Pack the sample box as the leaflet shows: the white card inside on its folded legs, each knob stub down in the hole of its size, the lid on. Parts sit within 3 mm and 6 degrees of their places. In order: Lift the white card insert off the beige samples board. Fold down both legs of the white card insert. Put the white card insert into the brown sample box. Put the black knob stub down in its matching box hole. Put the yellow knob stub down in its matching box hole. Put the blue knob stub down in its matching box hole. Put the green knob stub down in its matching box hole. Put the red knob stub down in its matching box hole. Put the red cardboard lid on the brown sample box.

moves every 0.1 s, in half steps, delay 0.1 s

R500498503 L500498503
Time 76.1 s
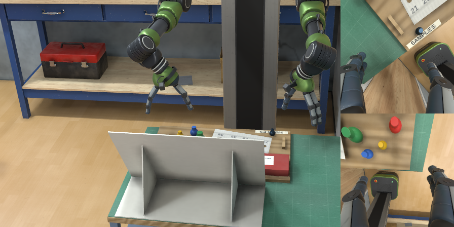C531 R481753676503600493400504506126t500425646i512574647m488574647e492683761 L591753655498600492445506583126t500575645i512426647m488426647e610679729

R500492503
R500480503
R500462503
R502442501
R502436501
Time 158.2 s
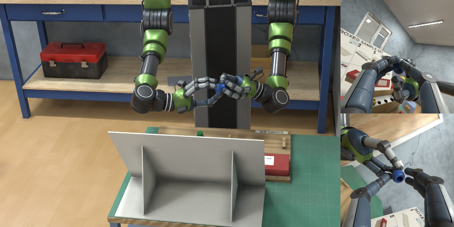C531 R520721644591462487459413471030t500476646i512523647m488523647e475691724 L528718645439457433445462574003t500512645i512497643m488487647e587693734

Ri500498500m500498500
Rt500503499i500498499m500497499
Rt500504499i500497499m500496499
Rt500503499i500498499m500497499
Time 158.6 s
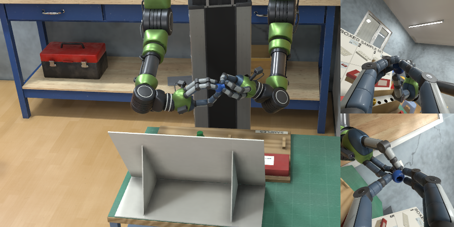C531 R520721644591462487459413471022t500480645i512519646m488520647e475691724 L528718645439457433445462574003t500512645i512497643m488487647e587693734

Rt500504499m500497499
Rt500504498i500497499m500496498
Rt500505498
Rt500506498i500495499m500495499
hold
Rm500494499 Lt500494498m500511496
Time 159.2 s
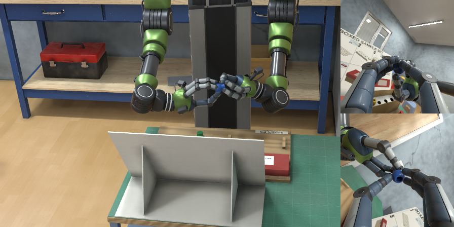C531 R520721644591462487459413471020t500481645i512518646m488519646e475691724 L528718645439457433445462574003t500512645i512497643m488487646e587693734

Lt500498499m500504499
Lt500501500i500499500m500499500
Rt500506498 Lt500502500i500498500m500498500
Rm500494498 Lt500503500i500496500m500497500
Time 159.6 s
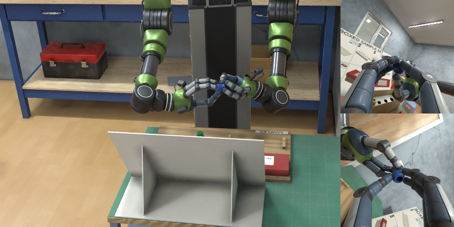C531 R520721644591462487459413471020t500481645i512518646m488519647e475691724 L528718645439457433445462574005t500513645i512497643m488486647e587693734

Lt500504500i500495501m500496500
Rt500507498i500495498 Lt500511500i500485502m500489500
Rm500494498 Li500484503m500492500
Lt500507500i500486502m500495500
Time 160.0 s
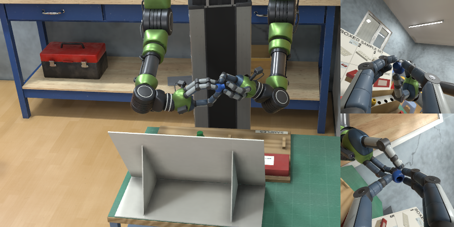C531 R520721644591462487459413471020t500481645i512518646m488519646e475691724 L528718645439457433445462574024t500522645i512485645m488477647e587693734

hold
R499500502499500502500m500493498 Li500496501
R488502499495498509500t500508498i500495499 L506498505501500498500
R478504495494496518500 L512498507501500496500
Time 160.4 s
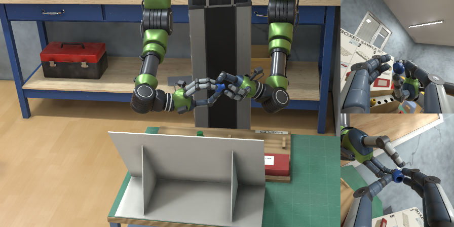C531 R520721644592462487460413471020t500481645i512518646m488519646e475691724 L528718645439457433445462574031t500525645i512477646m488476647e587693734

R466508491489496530500 L524500514502500491500i500499500
R463512489487494539500 L530502516502500484500
R464516484485494544500 L526510518505500478500
R470518484484492546500 L513514516505500471500
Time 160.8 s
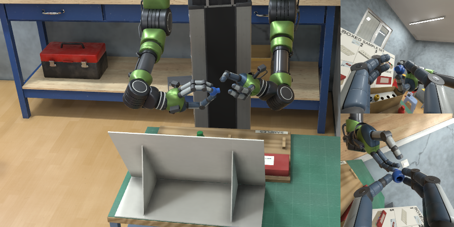C531 R514724642598480492479405476020t500482645i512518646m488519646e473691723 L532718647436463433442465574031t500525645i512476646m488476647e588694740

R472520481484492546500 L497522510505500468500
R473520479484492546500 L487524507506500467500
R475520480486494547500 L479528504506500467500
R476520481486494547500 L476528504506500467500
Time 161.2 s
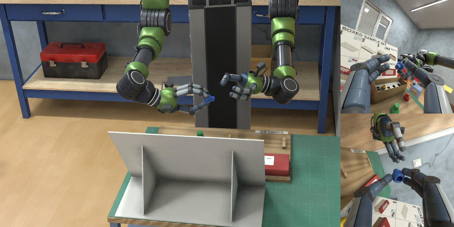C531 R510727639600502496502401484020t500482645i512518646m488519646e473691721 L531722648431476432437473573031t500525645i512476646m488476647e589694745

R476520481486494547500 L475528506506500467500
R476520481483492548500 L477526507506502467500
R476520481483492548500 L477528507507502465500
R478520480483492548500 L475530506507502465500
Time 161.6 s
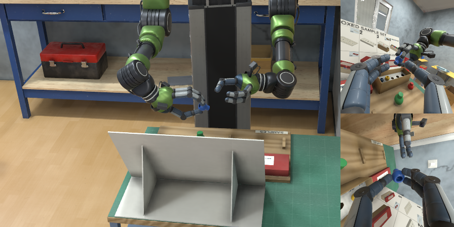C531 R506732636596529499529404492020t500482645i512518646m488519646e473690720 L527727649428492432433483573031t500525645i512476646m488476647e589694749

R478520480486492547500 L473530505506500467500
R479520481486494547500 L473532505506500467500
R479522481486494547500 L473532505508500468500
R479522481484494546500 L475534506509500466500
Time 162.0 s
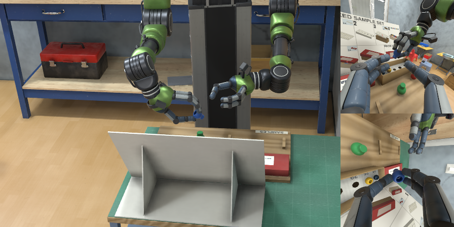C531 R502736632585553499553415502020t500482645i512518646m488519646e475690719 L523733649427508432431494572031t500525645i512476646m488476647e590693751

R478522483484492546500 L475534506507500465500
R478522483484492546500 L473536505507500465500
R480522484483492548500 L473538505506502467500
R481522482483494548500 L471540505506502467500
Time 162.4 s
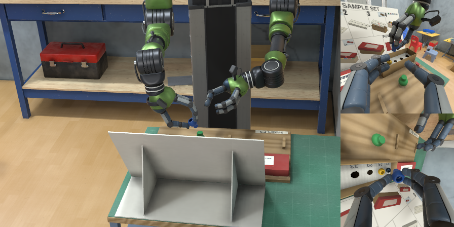C531 R498740629568573497573432511020t500482645i512518646m488519646e477690719 L518740650431525433431504572031t500525645i512476646m488476647e591693752

R481524482483494548500 L471542505506502467500
R482526484486494547500 L471544505506500467500
R487538490486494547500 L472546506507500465500
R494546495485494544500 L472546506507500465500
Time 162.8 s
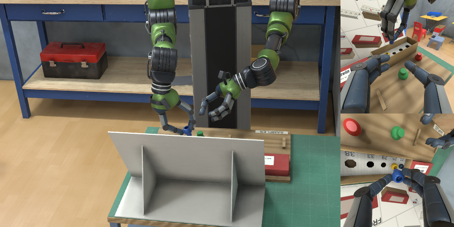C531 R494745626547588493587455519020t500482645i512518646m488519646e479690719 L514747650436540434433514573031t500525645i512476646m488476647e591693750

R498552499488494534500 L472544503506500467500
R500552500491496521500 L473542505506500469500
R500546503 L478534505504502475500
R500540503 L485524503504502482500
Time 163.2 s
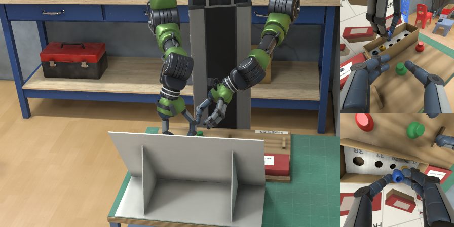C531 R493754625530595488593473524020t500482645i512518646m488519646e481691721 L509755651445553436437524574031t500525645i512476646m488476647e590694746

R500524503499500502500 L490514503
R500512503
L500502503501500498500
L500498503
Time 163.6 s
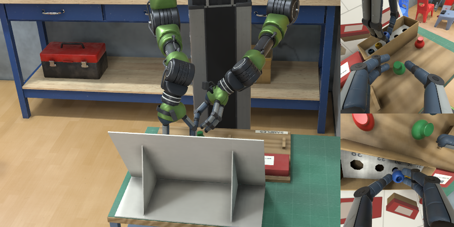C531 R493758625529595488594474524020t500482645i512518646m488519646e481691721 L508758651448557437439527575031t500525645i512476646m488476647e589694744

hold
hold
hold
R500502500 L498504499
R500506500 L497510498
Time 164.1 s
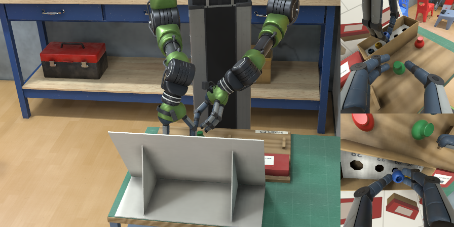C531 R493758625529595488594474524020t500482645i512518646m488519646e481691721 L508758651448557437439526575031t500525645i512476646m488476647e589694744

R500510500 L497518495
R499512502502500501500 L495522493
R499512502 L493522492
R500510503 L494520495
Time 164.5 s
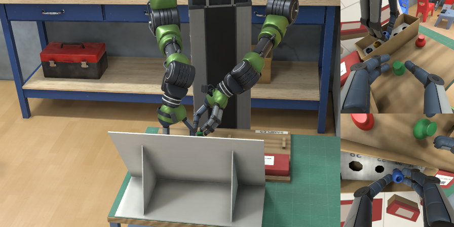C531 R493760625529595488594475524020t500482645i512518646m488519646e481691721 L507761650448557437439526575031t500525645i512476646m488476647e588694742

hold
R502502501 L497504500498500499500
hold
hold
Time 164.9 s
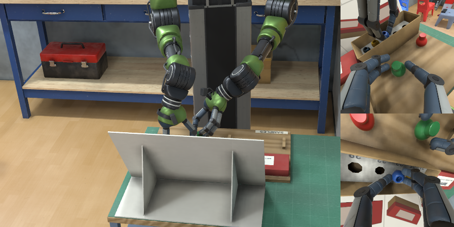C531 R493761625529595489594475524020t500482645i512518646m488519646e482691720 L506763649448557437439527575031t500525645i512476646m488476647e587694740

hold
Rt500504499i500497499m500497499 Lt500492500i500508500m500509500
Rt500499500i500499500m500499500 Lt500499500i500501500m500502500
Rt500498500i500502500m500502500 Lt500495498i500504499m500505498
Rt500497500i500503500m500503500 Lt500495500i500505500m500506500
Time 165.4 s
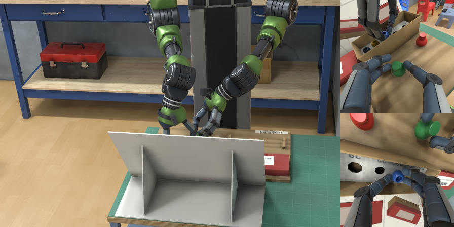C531 R493761625529595489594475524021t500481645i512518646m488519647e482691720 L506763649448557437439527574023t500521645i512480647m488480647e587694740

Ri500503500 Lt500496500i500504500m500505500
Lt500498501i500504500
Rt500499500 Lt500502501i500504501m500499500
Rt500499500i500501500 Lt500496499i500502500m500504499
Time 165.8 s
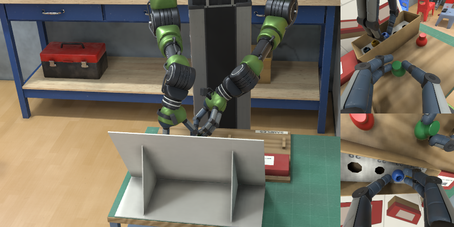C531 R493761625529595489594475524026t500478645i512521647m488522647e482691720 L506763649448557437439527574017t500518645i512483646m488484647e587694740

Lt500491497i500505498m500508497
Lt500487495i500507496m500511496
R500494503 L502492501m500511496
R500486503 L502480501502498501500i500505498m500513496
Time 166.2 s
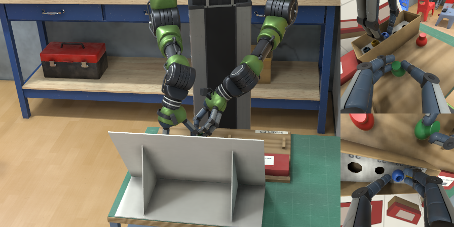C531 R493761625529595489594475524027t500477646i512522647m488522647e482691720 L506763649448557437439527574012t500515644i512488645m488484647e587694740

R500474503 L502460501504498508500
R500460503498500499500 L503440500506496515500m500514495
R500446503497498498500 L505430497511494524500t500492497
R500436503495494493500 L511436493515490532500
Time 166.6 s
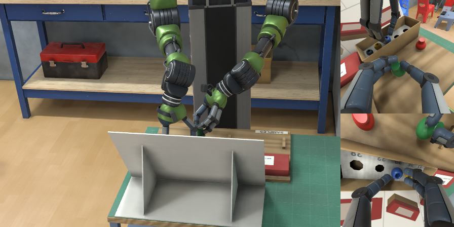C531 R493758625529595488594475524027t500477646i512522647m488522647e481691721 L506758649447557437437524574009t500514644i512493643m488483647e588694742

R499430504490488490500 L513450490517488539500
R498430506485484483500 L514462488519488543500
R496436512482480481500 L513470487519488543500
R495446516479478478500 L513472487521488545500
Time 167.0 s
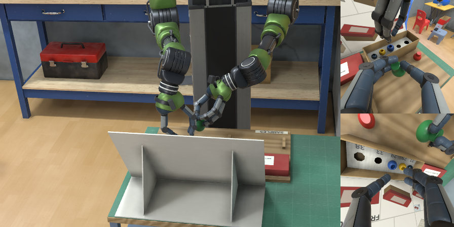C531 R493747625534593486591471530028t500477646i512522647m488522647e480692724 L508749647440552439430503572008t500514644i512493643m488483647e589694744

R494456521477478477500 L513474487521486545500
R493466522479478475500 L514474488520486546500
R493472525479476475500 L514474488518486545500
R493474525477476477500 L516474487518488545500m500515494
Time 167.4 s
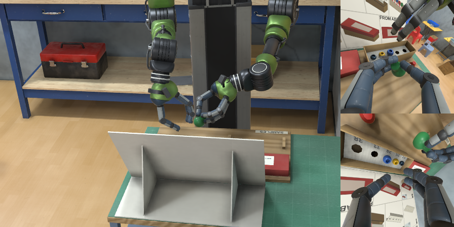C531 R492739628549585480581464546028t500477646i512522647m488522647e478693735 L510744645431541440428474564008t500514644i512493643m488483647e588694743

R494474523477476477500 L514476488521488545500
R495474522477478477500 L514476488521488545500
R497476523479478475500 L513476487521486545500
R500474523479478475500 L513474487521486545500
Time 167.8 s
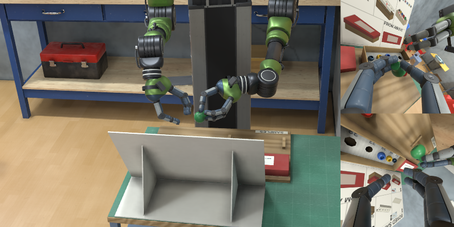C531 R492735631561576478570461560028t500477646i512522647m488522647e478694740 L512740643427532440433452556008t500514644i512493643m488483647e588694741

R504476524477478477500 L513474487521486545500
R508476522477476477500 L513476490519486543500
R512476520477476477500 L513476490518486545500
R514476518477476477500 L513476490521486545500
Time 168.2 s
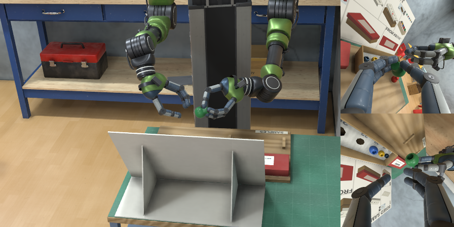C531 R492731635573564478557461573028t500477646i512522647m488522647e478694745 L514736640425521437444430544008t500514644i512493643m488483647e587694740

R518476516477478477500 L513476490521488545500
R520476516480478477500 L511476489521488545500
R523478516482480478500 L510478490518488542500
R523482513484482482500 L509480492516488538500
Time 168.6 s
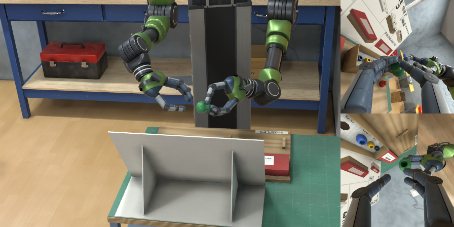C531 R495727637583552481541464584028t500477646i512522647m488522647e479694746 L516732638426510434461413531008t500514644i512493643m488483647e587694738

R517486511487486487500 L508484493513490528500
Lt500493498m500516494
L503496500504498508500
L503498502
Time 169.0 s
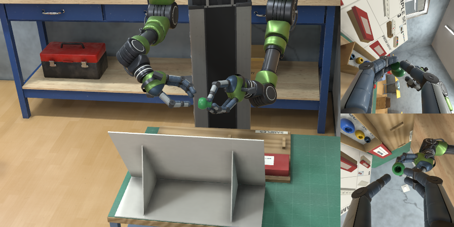C531 R498724639589543485531468590028t500477646i512522647m488522647e479694746 L517729637428503430475405521009t500514644i512493643m488483647e586694737

hold
hold
R507502501t500496500i500504500m500504500
R516504500500500503500t500493500i500507500m500507500
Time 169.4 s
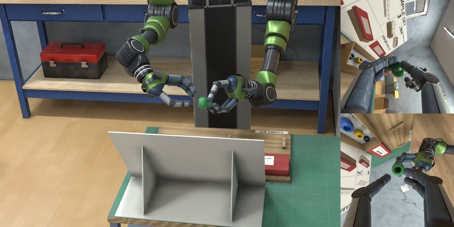C531 R498724639589543485531468590028t500477646i512522647m488522647e479694746 L517729637428502430477405521009t500515645i512493643m488484647e586694737

R523508500
R528510499501502506500
R531512499501502506500
R531512499501502506500
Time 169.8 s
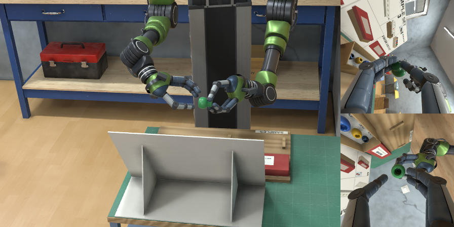C531 R503726638588545485532469589041t500470646i512528647m488529647e479694747 L517729637428502430477405521009t500515645i512493643m488484647e586694737

R528510499501502506500
R523508500501502506500
R516506500
hold
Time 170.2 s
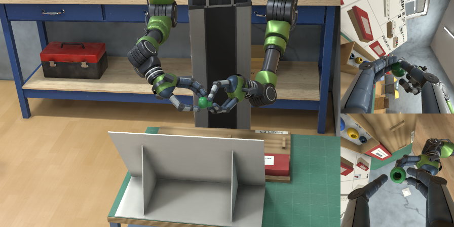C531 R506728638587547484533469589041t500470646i512529647m488529647e479694748 L517729637428502430477405521009t500515645i512493643m488484647e586694737

hold
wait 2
Rt500505500i500495500m500495500
hold
Rt500505500i500495500m500495500
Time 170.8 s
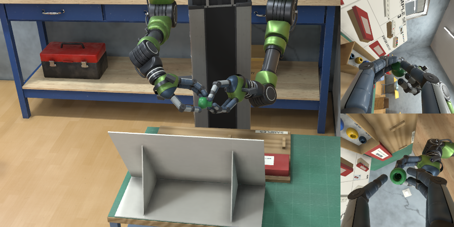C531 R507728638586548484534469589040t500471646i512528647m488528647e479694748 L517729637428502430477405521009t500515645i512493643m488484647e586694737

R500498503t500505500i500495500m500495500
Rt500503499i500498499m500498499
Rt500506498i500496499m500496499
Rt500508497i500494498m500494498
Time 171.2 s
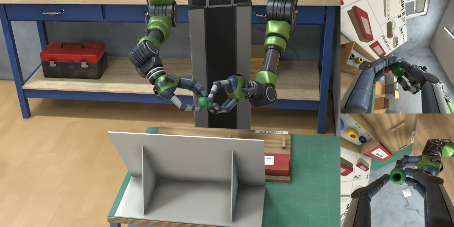C531 R507728638586548484534469589031t500476646i512524647m488524647e479694748 L517729637428502430477405521009t500515645i512493643m488484647e586694737

hold
Rt500508498i500493498m500493498
hold
hold
Lt500496499m500508497
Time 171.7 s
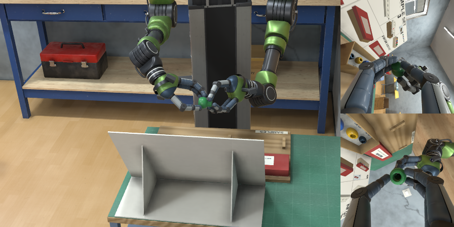C531 R507728638586548484534469589029t500477645i512523646m488523646e479694748 L517729637428502430477405521009t500515645i512493643m488484647e586694737

Lt500499500m500501500
Lt500501500i500498500m500498500
Lt500503500i500497500m500497500
Lt500504500i500495501m500496500
Lt500506500i500491502m500495500
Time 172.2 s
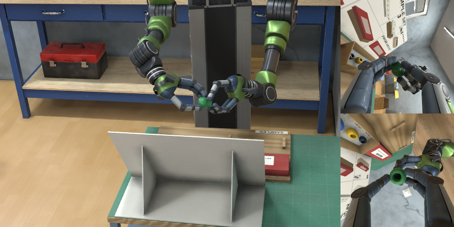C531 R507728638586548484534469589029t500477645i512523646m488523646e479694748 L517729637428502430477405521014t500517645i512491643m488482647e586694737

Lt500505500i500490502
Li500491502
Li500493502
Lm500500499
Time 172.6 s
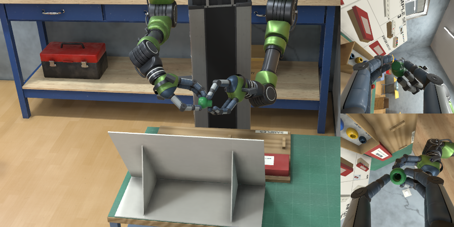C531 R507728638586548484534469589029t500477645i512523646m488523646e479694748 L517729637428502430477405521026t500523645i512482645m488477647e586694737

R495498503502500504500 L506498502498500499500i500497501
R483498505504502511500 L516498505497502495500
R472498503510504520500 L525500507491504488500t500501500
R462502503512506530500 L530502511486508479500
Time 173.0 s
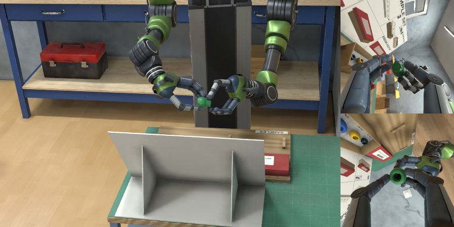C531 R505728638585551484535469588029t500477645i512523646m488523646e479694748 L519729637428503431475406522028t500523645i512478646m488478646e587694738

R460504499516508538500 L519506512481510470500
R462510493517508544500 L499512514479512465500
R466512488518510545500 L479518514478512463500
R467514487518510545500 L466520514477514461500
